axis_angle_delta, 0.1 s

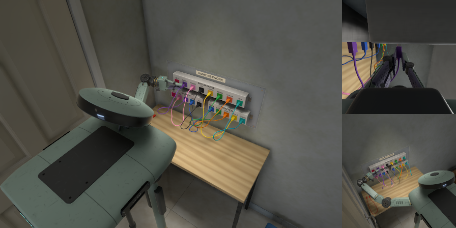R 790 215 306, 24 -97 0, 2 0 100, 12. Base. Camera -209 -505 1123, 59 48 -65, 59 -81 -6

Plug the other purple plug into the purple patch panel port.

position: 0.7 0.0 -0.1; rotation: 0.00 0.00 1.00 0.5; gripper: 0.0
base: 0.0 0.0 0.0
